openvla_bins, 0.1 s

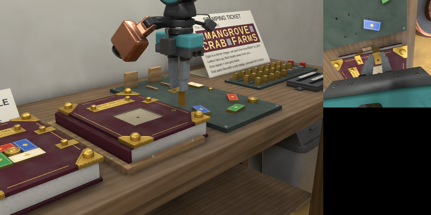R 40 -54 853, 1 94 33, 68 24 -70, 21. Base. Camera 315, -1 -95 -32

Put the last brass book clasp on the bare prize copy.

128 131 128 128 128 128 39 128 128 128
